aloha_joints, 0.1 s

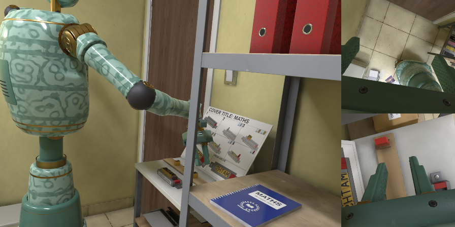R joints 24 56 -35 82 70 -112 -26, 377 -558 111, -11 -48 -87, -98 22 1, 34. L joints 33 119 -18 134 -94 73 12, 332 391 466, 43 -3 -90, -3 -100 2, 110. Torso joints 508. Base. Camera -382 -1202 481, 66 73 -19, 75 -66 7
[0.574, 2.072, -0.312, 2.332, -1.636, 1.270, 0.204, 1.00, 0.414, 0.982, -0.616, 1.435, 1.221, -1.954, -0.461, 0.31, 0.508, 0.000, 0.000, 0.000]

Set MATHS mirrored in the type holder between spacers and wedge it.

[0.579, 2.073, -0.315, 2.334, -1.635, 1.269, 0.203, 1.00, 0.521, 0.882, -0.695, 1.230, 1.019, -1.926, -0.521, 0.31, 0.508, 0.000, 0.000, 0.001]
